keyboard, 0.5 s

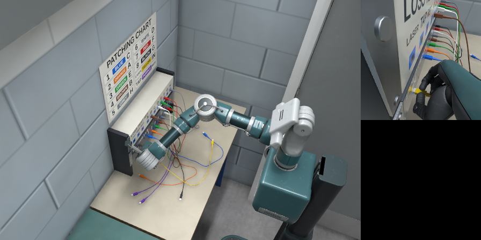R -144 1238 961, -44 86 27, 44 -5 90, 0, tips 18 37 105, 18 57 108, 6 45 63, -10 43 56, -22 42 51. Base. Camera 1345, 3 72 69, 100 -4 0

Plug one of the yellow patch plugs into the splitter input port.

> d8 s3
